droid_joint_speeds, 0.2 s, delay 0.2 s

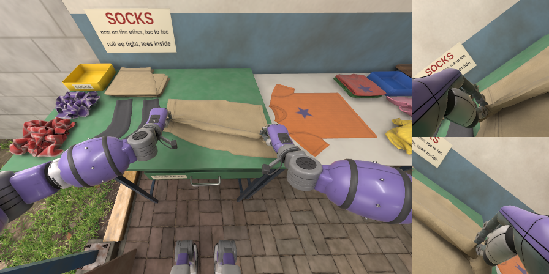R joints 55 69 -75 126 -30 -57 101, 474 -234 857, 53 0 -85, 85 1 53, 0, tips 15 51 120, 23 59 126, 3 56 125, -12 51 122. L joints 62 50 -70 113 -20 -59 87, 556 165 858, 53 0 -85, -85 0 -53, 0, tips 19 -49 121, 24 -61 127, 4 -53 124, -12 -51 122. Torso joints 437. Base. Head 0 55. Camera 156 0 1309, 57 0 -82, 0 -100 0

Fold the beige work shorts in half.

[-0.03, 0.02, 0.00, 0.03, -0.03, -0.02, 0.02, 1.00, 0.000, 0.000, 0.000, 0.000, 0.000, 0.000, 0.000, 0.000, 0.000, 0.000, 0.000, 0.000, -0.01, 0.00, 0.00, 0.01, -0.02, -0.01, 0.01, 1.00, 0.000, 0.000, 0.000, 0.000, 0.000, 0.000, 0.000, 0.000, 0.000, 0.000, 0.000, 0.000, 0.000, 0.000, 0.000, 0.00, 0.00, 0.00]
